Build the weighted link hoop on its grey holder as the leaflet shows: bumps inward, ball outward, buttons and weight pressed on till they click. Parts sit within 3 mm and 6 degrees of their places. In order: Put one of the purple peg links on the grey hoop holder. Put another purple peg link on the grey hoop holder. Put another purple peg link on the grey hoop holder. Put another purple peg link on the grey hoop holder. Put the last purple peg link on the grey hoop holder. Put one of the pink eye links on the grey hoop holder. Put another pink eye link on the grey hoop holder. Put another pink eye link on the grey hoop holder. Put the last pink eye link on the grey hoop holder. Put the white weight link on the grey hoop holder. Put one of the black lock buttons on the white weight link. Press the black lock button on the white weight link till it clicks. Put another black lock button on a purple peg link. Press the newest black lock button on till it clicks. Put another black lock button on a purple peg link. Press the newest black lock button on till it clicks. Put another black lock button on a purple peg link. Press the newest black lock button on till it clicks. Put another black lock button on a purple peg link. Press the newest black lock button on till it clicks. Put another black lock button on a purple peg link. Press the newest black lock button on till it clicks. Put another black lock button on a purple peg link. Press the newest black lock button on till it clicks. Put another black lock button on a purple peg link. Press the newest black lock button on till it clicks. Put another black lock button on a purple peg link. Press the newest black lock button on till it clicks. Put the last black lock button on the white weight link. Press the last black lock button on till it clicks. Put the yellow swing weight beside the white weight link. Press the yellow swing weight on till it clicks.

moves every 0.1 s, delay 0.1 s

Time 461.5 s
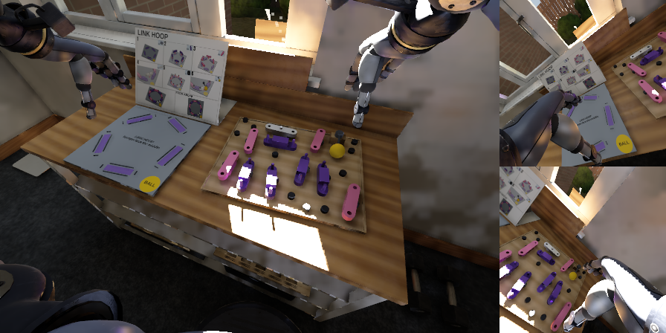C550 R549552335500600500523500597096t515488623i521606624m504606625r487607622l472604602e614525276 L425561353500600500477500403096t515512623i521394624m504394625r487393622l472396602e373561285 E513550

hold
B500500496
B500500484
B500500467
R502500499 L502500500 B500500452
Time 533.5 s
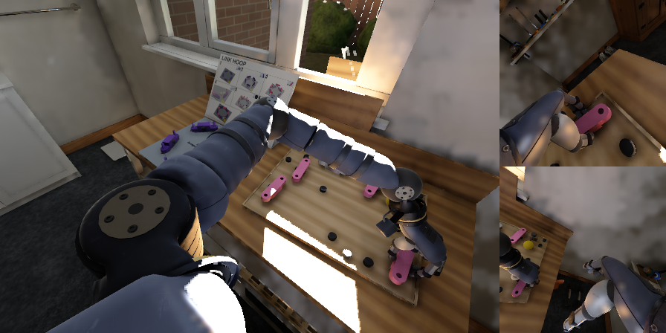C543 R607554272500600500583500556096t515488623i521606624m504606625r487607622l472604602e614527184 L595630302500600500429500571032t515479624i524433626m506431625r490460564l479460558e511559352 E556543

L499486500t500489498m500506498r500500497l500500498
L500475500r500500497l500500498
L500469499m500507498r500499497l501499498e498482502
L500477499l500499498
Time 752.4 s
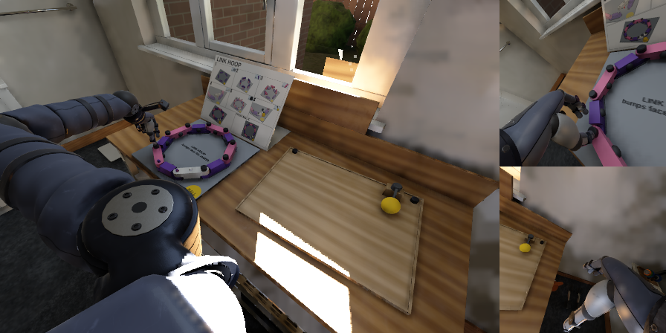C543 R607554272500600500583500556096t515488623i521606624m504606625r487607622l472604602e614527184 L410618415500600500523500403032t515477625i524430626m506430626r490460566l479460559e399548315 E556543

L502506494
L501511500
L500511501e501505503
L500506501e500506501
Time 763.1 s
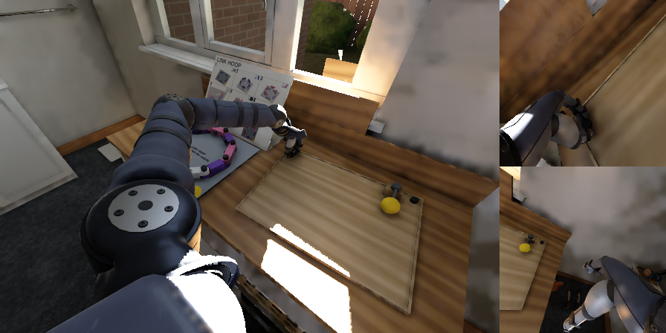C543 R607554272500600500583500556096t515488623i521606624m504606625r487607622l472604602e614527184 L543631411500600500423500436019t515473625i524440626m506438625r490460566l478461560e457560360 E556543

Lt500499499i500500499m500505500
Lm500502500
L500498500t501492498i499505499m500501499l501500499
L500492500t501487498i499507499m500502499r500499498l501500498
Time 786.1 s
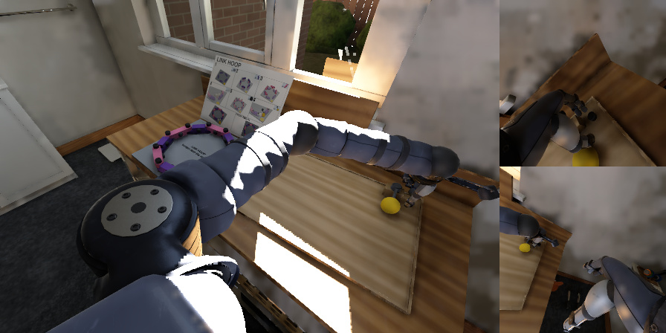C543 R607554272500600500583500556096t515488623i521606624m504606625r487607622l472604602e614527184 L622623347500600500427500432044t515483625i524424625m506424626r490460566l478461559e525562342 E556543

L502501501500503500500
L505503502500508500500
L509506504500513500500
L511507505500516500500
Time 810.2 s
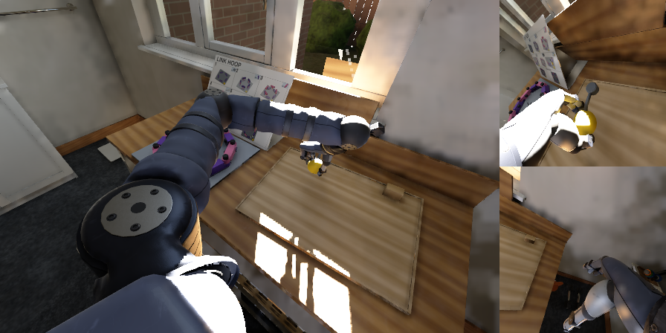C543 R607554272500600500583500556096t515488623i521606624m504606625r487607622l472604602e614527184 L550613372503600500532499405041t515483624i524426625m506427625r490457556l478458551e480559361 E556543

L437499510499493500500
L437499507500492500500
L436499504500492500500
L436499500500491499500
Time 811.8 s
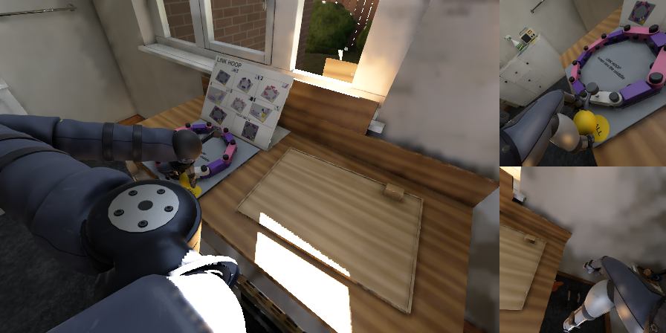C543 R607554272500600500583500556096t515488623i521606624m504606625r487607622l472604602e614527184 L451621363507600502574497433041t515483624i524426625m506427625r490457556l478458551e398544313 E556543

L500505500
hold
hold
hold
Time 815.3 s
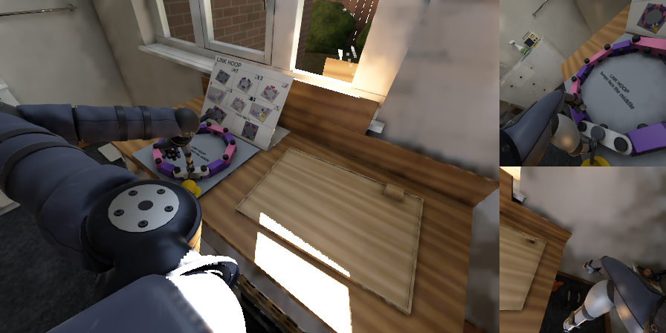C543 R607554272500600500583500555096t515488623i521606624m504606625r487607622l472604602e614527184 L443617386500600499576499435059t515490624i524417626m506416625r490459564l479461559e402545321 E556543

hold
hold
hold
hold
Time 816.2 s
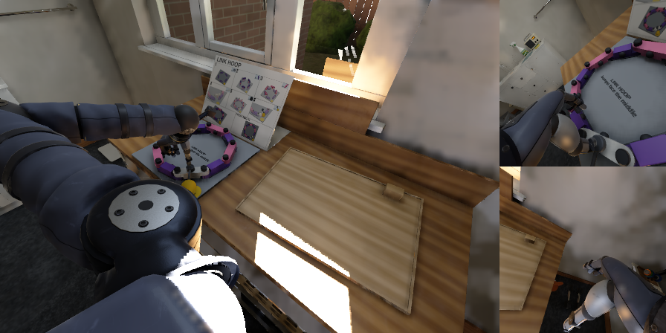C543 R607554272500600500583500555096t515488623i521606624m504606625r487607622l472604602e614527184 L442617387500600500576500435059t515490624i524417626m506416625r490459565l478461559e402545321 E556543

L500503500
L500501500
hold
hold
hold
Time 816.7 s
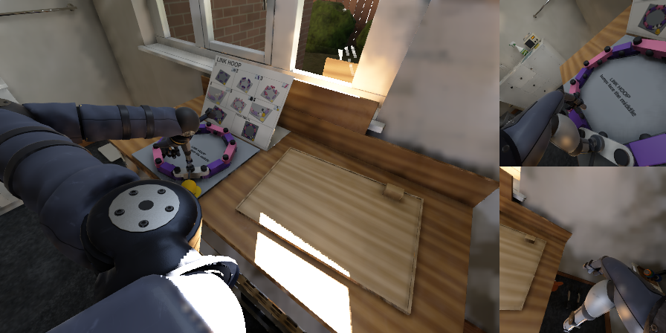C543 R607554272500600500583500556096t515488623i521606624m504606625r487607622l472604602e614527184 L443618387500600500576500435059t515490624i524417626m506416625r490459565l478461559e402545321 E556543

hold
L500501500
hold
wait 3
L500504499t499500500
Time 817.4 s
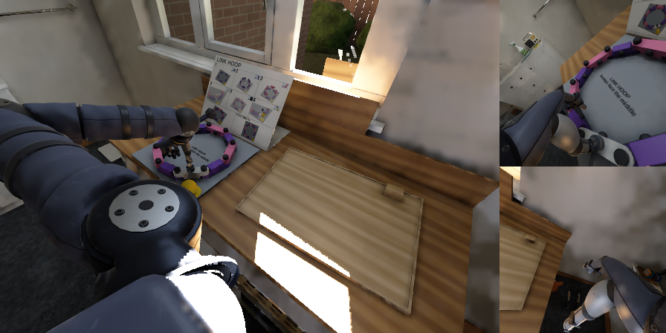C543 R607554272500600500583500556096t515488623i521606624m504606625r487607622l472604602e614527184 L443618387500600500576500435059t515490624i524417626m506416625r490459565l478461559e402545321 E556543

L500506499
L500508500
L499510500
hold
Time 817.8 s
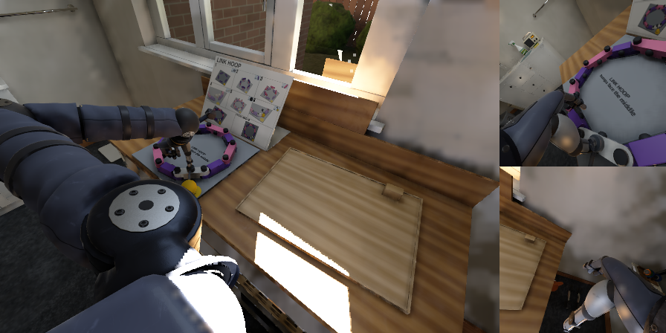C543 R607554272500600500583500556096t515488623i521606624m504606625r487607622l472604602e614527185 L443619388501600501576499435059t515490624i524417626m506416625r490459565l478461559e402545322 E556543

L500508500t499500501
L500504500
L500501500
L500501500
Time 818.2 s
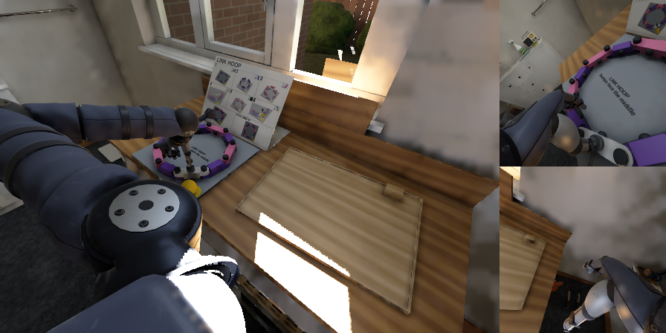C543 R607554272500600500583500556096t515488623i521606624m504606625r487607622l472604602e614527184 L443619388502600500576499435058t515490625i524417626m506416625r490459565l478461559e402545321 E556543

L500501499
hold
hold
hold
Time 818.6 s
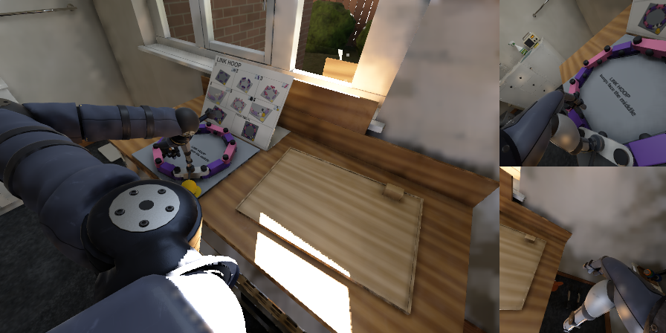C543 R607554272500600500583500555096t515488623i521606624m504606625r487607622l472604602e614527184 L443619387501600500576500435058t515490625i524417626m506416625r490459565l478461559e402545321 E556543

L500498500
L502495498
L514495488e501503502
L524498479e502505505
L519503484
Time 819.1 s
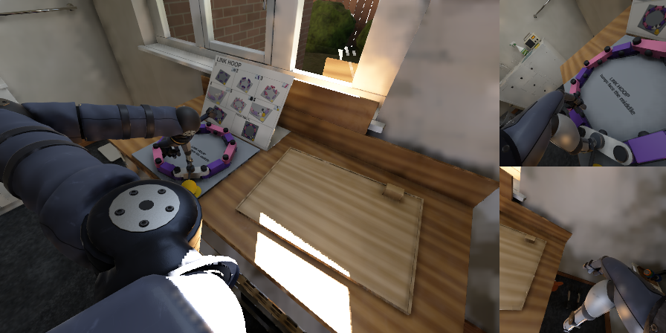C543 R607554272500600500583500556096t515488623i521606624m504606625r487607622l472604602e614527184 L446617384500600500576500435059t514490625i524417626m506416625r490459565l478461559e403546322 E556543

L507507494
L500510500t501500500
L500510501
L500507500
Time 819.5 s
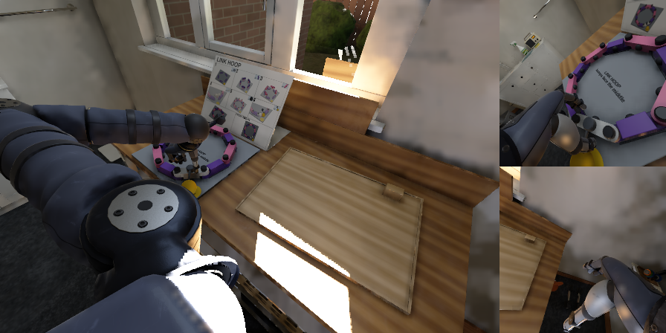C543 R607554272500600500583500556096t515488623i521606624m504606625r487607622l472604602e614527184 L450620381500600500576500435059t515490625i524417626m506416625r490459565l478461559e404546324 E556543

hold
hold
hold
L500500500t500498500i500503500m500504500
L501501500t500497500i500504500m500505500
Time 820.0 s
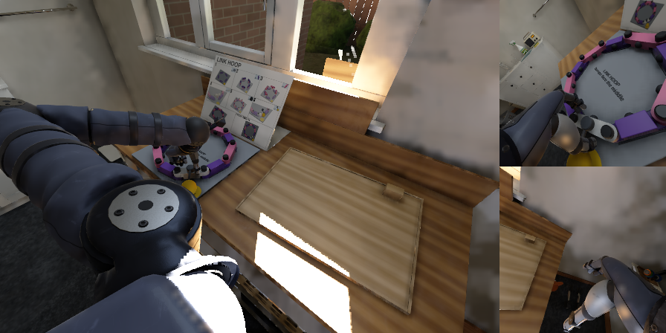C543 R607554272500600500583500556096t515488623i521606624m504606625r487607622l472604602e614527184 L449622381500600500576500435058t515490625i524417626m506416625r490459565l478461559e404546324 E556543

Li500504500m500505500
L500500500t500497500i500505500m500505500
Lt500497500i500506500m500505500
Lt500496500i500506500m500505500
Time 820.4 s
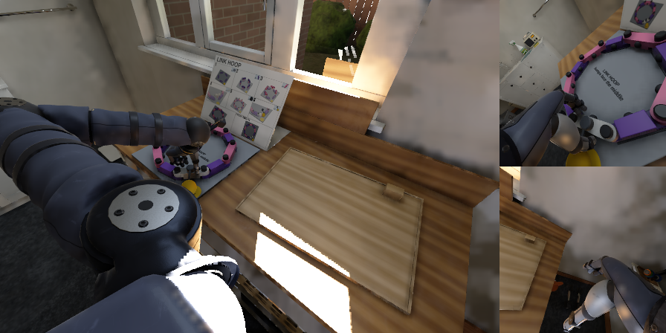C543 R607554272500600500583500555096t515488623i521606624m504606625r487607622l472604602e614527184 L450622381500600500576500435049t515486625i524423626m506423625r490459565l478461559e404546324 E556543

Lt500495500i500506500m500505500
Li500507500m500505500
Lt499494500i500507500m500505500
Lt499494500i500507500m500505500
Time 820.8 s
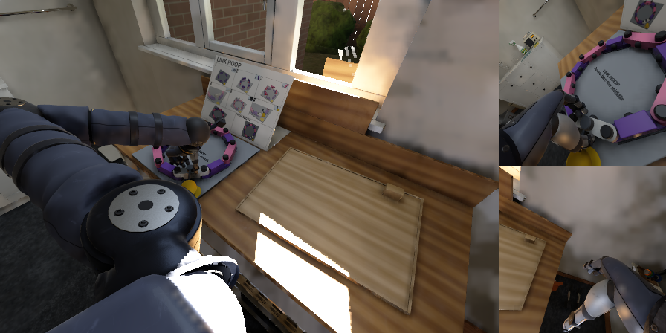C543 R607554272500600500583500555096t515488623i521606624m504606625r487607622l472604602e614527184 L450622381500600500576500435036t515481625i524431626m506430625r490459565l478461559e404546324 E556543

Lt500494499i500507499m500505500
Lt500493499i500507499m500505500
Lt500494500i500501500m500505500
Lt500501500m500505500
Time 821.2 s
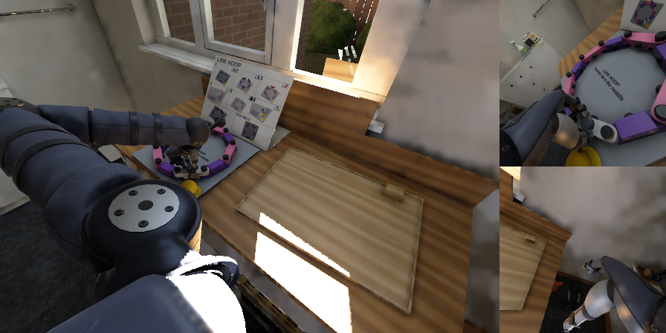C543 R607554272500600500583500555096t515488623i521606624m504606625r487607622l472604602e614527184 L450622381500600500576500435024t515475624i524437626m506435625r490459565l478461559e404546324 E556543

Lt500498499i499503499m500501499
Lt501493498i499506498m500502498
Lt501489498i499507498m500503498r500500497l501500497
hold
Lr500500497
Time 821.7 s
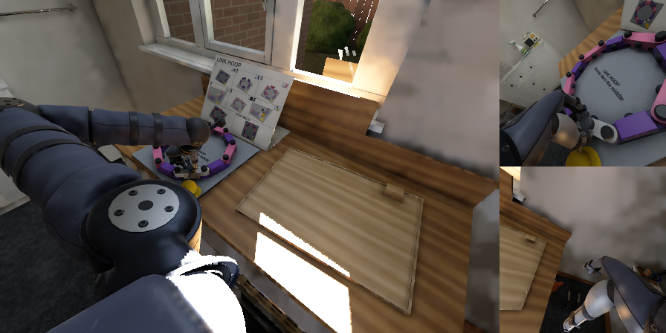C543 R607554272500600500583500556096t515488623i521606624m504606625r487607622l472604602e614527184 L450622381500600500576500435022t515474624i524437626m506437625r490459565l479461559e404546324 E556543

Lm500504499r500500497l501499497
hold
Lr500500497l500500498
Li499507498r500499497l500500498
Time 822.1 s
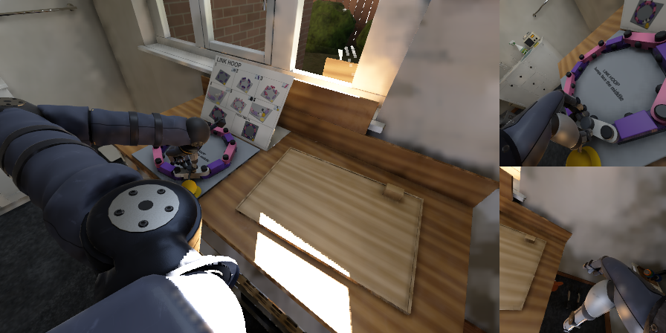C543 R607554272500600500583500556096t515488623i521606624m504606625r487607622l472604602e614527184 L450622381500600500576500435021t515474624i524437626m506437625r490459560l479460555e404546324 E556543

L500498500l500500498
L500497500t500490497r500499498l500499498
Lt500489497r499499498
Lt501488497m500504498l500499499
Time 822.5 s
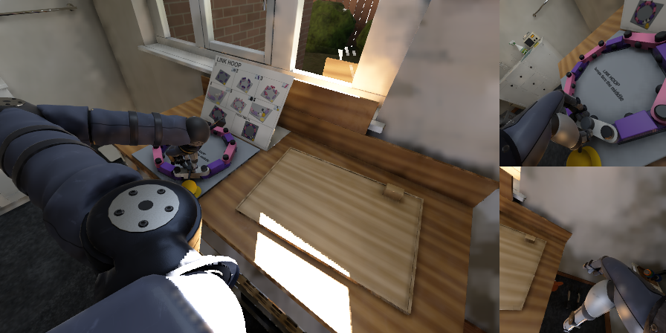C543 R607554272500600500583500556096t515488623i521606624m504606625r487607622l472604602e614527184 L450621381500600500576500435021t515474624i525437626m506438625r490458558l479460552e404546324 E556543

Li498507498m500505498r499499499l500499499
Lr500499499
hold
Ll500499500
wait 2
L500500500t500494499i500504499m500502499
L500501500t501500500i500501500m500501500
L500500499t500501500i500498500m500498500
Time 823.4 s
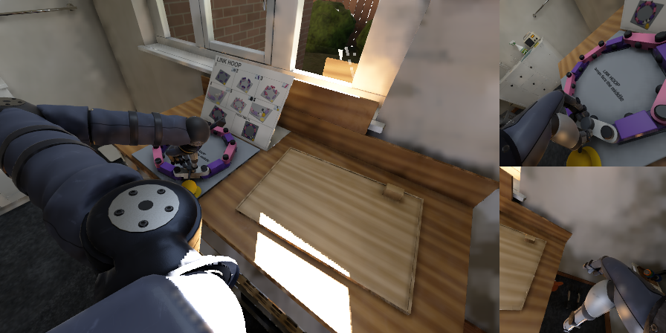C543 R607554272500600500583500556096t515488623i521606624m504606625r487607622l472604602e614527184 L450622381500600500576500435022t515474624i524437626m506438625r490457556l478458551e404546324 E556543

L500497499t500503500i499497500m500497500
L500489499t500504500i500496500m500496500
L503481499t500507500i500491500m500491500r500501502l501501502
L514478499500504500500t500514500i500484500m500484500r500503503l500501503
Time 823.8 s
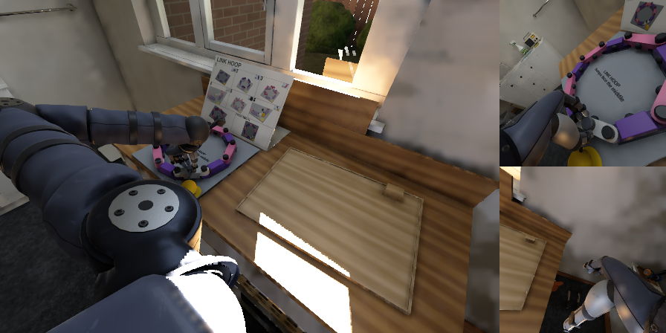C543 R607554272500600500583500556096t515488623i521606624m504606625r487607622l472604602e614527184 L450619381500600500576500435030t515478625i524433626m506433625r490457556l478458551e403546323 E556543

L527478498500509500500t500520500i500478500m500478500r500501505l501502505
L537476497499513500500t500524500i500476500m500475500r500501503l500501503
L542474497499515500500t500522498i500478498m500475499r500500502l500500503
L545473496500515500500m500484500r500500502l500500502
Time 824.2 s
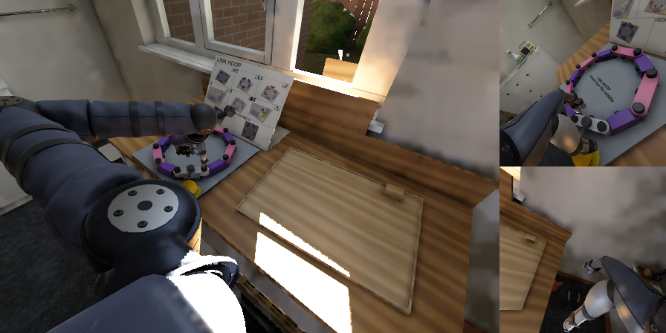C543 R607554272500600500583500555096t515488623i521606624m504606625r487607622l472604602e614527184 L462608380500600500566500425083t515503625i524405626m506405626r490459561l478460556e407547328 E556543

L543474496500514500500i500493499r500500502
L534479497500511500500m500498500r500500502l501500502
L522486499500508500500r500500502
L511493499r500500502
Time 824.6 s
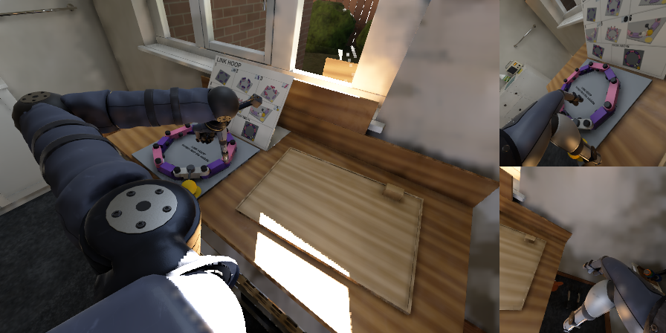C543 R607554272500600500583500555096t515488623i521606624m504606625r487607622l472604602e614527184 L477599379500600500552500415096t515512623i524394624m506394626r490459563l478460558e412548335 E556543

Lr500500502l500501501
hold
hold
hold
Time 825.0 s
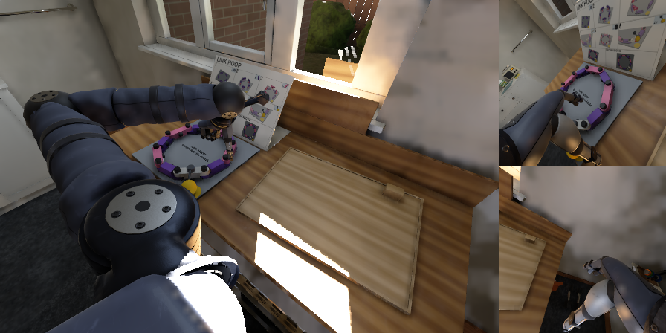C543 R607554272500600500583500556096t515488623i521606624m504606625r487607622l472604602e614527184 L480597378500600500549500413096t515512623i524394624m506393625r490459565l478461559e414549336 E556543

hold
hold
hold
hold
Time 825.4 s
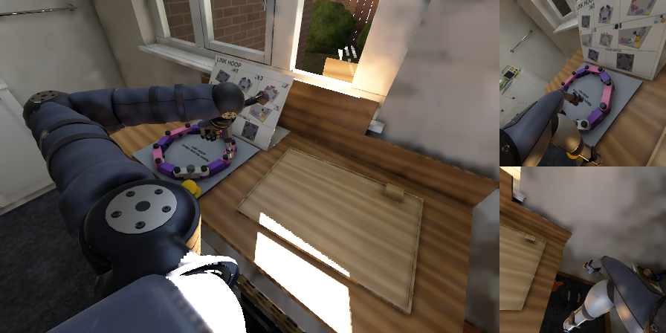C543 R607554272500600500583500556096t515488623i521606624m504606625r487607622l472604602e614527184 L480597378500600500549500413096t515512623i524394624m506393625r490459566l478461560e413549336 E556543

hold
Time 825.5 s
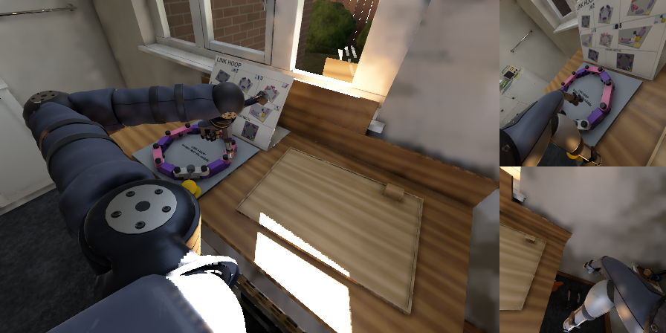C543 R607554272500600500583500556096t515488623i521606624m504606625r487607622l472604602e614527184 L480597378500600500549500413096t515512623i524394624m506393625r490459566l478461560e413549336 E556543

hold
hold
hold
hold
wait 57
done
